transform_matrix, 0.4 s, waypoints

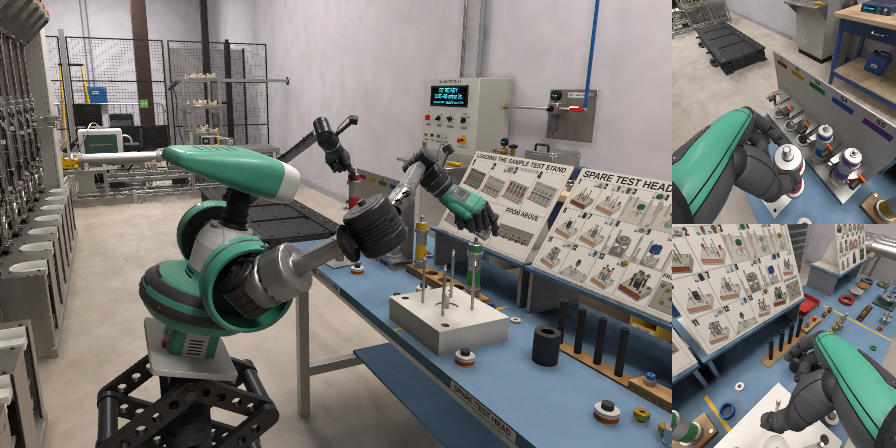R 671 -197 1080, 46 22 -86, 43 -90 0, 51, tips 15 1 125, 15 92 125, 6 43 74, -10 40 66, -21 39 59. L 605 393 1130, 49 -15 -86, -28 -96 1, 20, tips 15 -22 124, 15 -70 125, 7 -45 62, -10 -43 56, -22 -41 51. Base. Camera -129 -1199 1407, 38 89 -25, 92 -39 0
right matrix: 0.779 0.430 0.456 0.671 0.371 -0.903 0.217 -0.197 0.505 0.000 -0.863 1.080; gripper: 0.051; thumb: 0.015 0.001 0.125; index: 0.015 0.092 0.125; middle: 0.006 0.043 0.074; ring: -0.010 0.040 0.066; little: -0.021 0.039 0.059
left matrix: 0.829 -0.277 0.486 0.605 -0.236 -0.961 -0.145 0.393 0.508 0.006 -0.862 1.130; gripper: 0.020; thumb: 0.015 -0.022 0.124; index: 0.015 -0.070 0.125; middle: 0.007 -0.045 0.062; ring: -0.010 -0.043 0.056; little: -0.022 -0.041 0.051
base: 0.000 0.000 0.000

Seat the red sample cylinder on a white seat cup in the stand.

right matrix: 0.779 0.429 0.457 0.671 0.371 -0.903 0.217 -0.197 0.505 0.000 -0.863 1.080; gripper: 0.052; middle: 0.007 0.044 0.073; little: -0.022 0.039 0.058
left matrix: 0.847 -0.192 0.497 0.570 -0.161 -0.981 -0.105 0.539 0.507 0.009 -0.862 1.114; gripper: 0.005; thumb: 0.017 -0.040 0.119; index: 0.017 -0.052 0.120; ring: -0.011 -0.044 0.055; little: -0.021 -0.041 0.052
